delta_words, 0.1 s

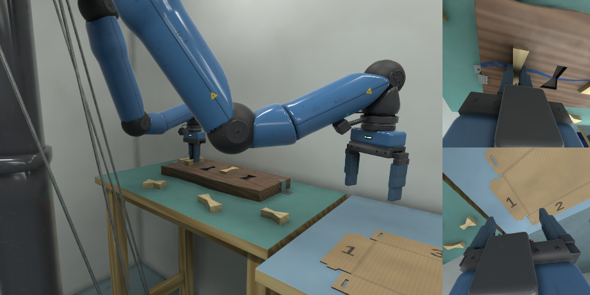R 322 193 595, 0 100 0, 43 0 -90, 94. L -116 289 1262, 0 100 0, 75 0 -66, 16. Base. Camera 352, 0 18 98, 100 -1 0

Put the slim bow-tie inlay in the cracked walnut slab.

R right 0 L down 6 tipaway 0 close 16 B500500500
